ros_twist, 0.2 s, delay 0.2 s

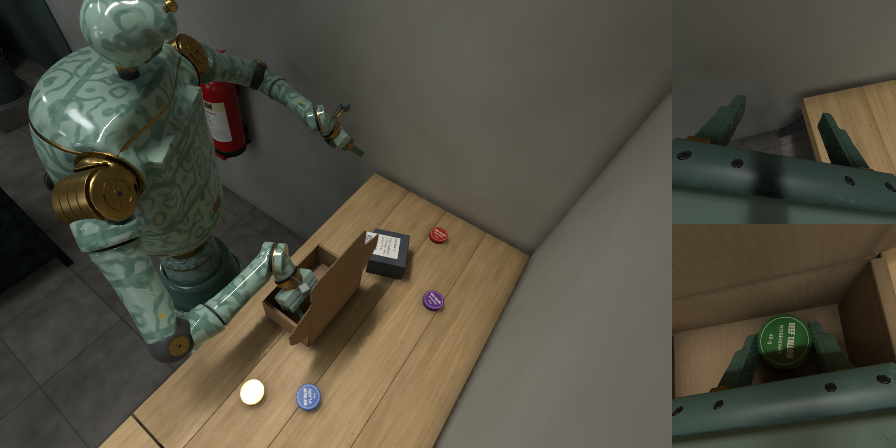R 447 -232 26, 52 -31 -80, -51 -86 0, 58. L 524 366 125, 59 36 -72, 53 -84 1, 84. Base. Camera 494 -656 977, -1 61 -79, 100 7 4

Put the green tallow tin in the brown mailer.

right_twist: {linear: {x: 0.000, y: 0.000, z: 0.000}, angular: {x: 0.00, y: 0.00, z: 0.00}}
right_gripper: {position: 0.068}
left_twist: {linear: {x: 0.000, y: 0.000, z: 0.000}, angular: {x: 0.00, y: 0.00, z: 0.00}}
left_gripper: {position: 0.084}
cmd_vel: {linear: {x: 0.000, y: 0.000}, angular: {z: 0.00}}
